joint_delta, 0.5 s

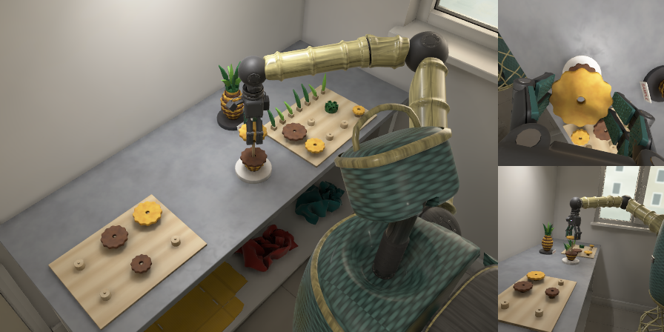R joints 123 50 61 109 -71 -81 -2, 698 -246 968, -1 1 -100, 81 -59 -1, 89. Torso joints 532. Base. Camera -132 499 1997, 51 -45 -73, -66 -75 -1

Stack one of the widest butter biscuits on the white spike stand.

R474503489505480526502497 B500500500
